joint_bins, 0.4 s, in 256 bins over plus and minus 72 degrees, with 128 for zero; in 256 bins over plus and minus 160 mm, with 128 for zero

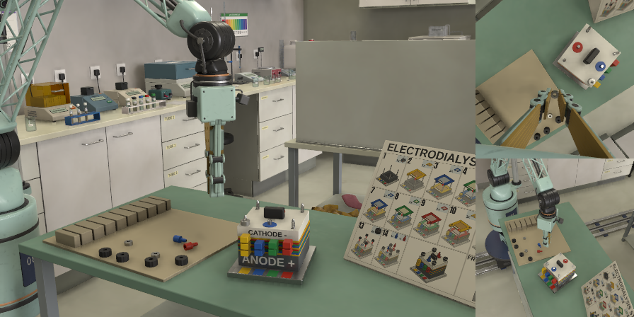R joints 16 29 99 0 53 -38, 747 -205 1023, -1 0 -100, 37 -93 0, 20. Torso joints 36. Base. Camera 1005 -1465 1397, -15 96 -23, 99 15 -3

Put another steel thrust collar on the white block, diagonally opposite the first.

125 139 104 128 141 131 22 128 128 128 128
